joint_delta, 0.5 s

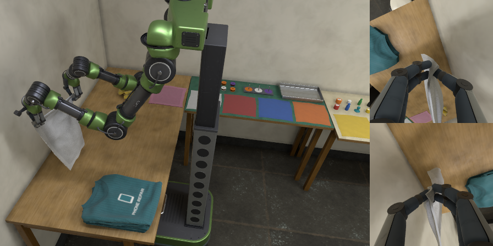R joints -34 26 99 -37 -92 -138, 595 30 1185, 14 -4 -99, -93 34 -14, 2, tips 0 -9 142, 12 9 144, -12 11 145. L joints 9 26 99 25 -84 150, 670 262 1185, 13 -4 -99, 88 -46 14, 0, tips 0 6 143, 12 -8 145, -12 -7 144. Torso joints 807. Base. Camera -121 1202 2113, 8 -75 -65, -99 -14 5

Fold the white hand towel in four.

R497502496497499502498t500516492i500488495m500485494 L503501497503500497500t500483490i500515493m500513494 B472357499
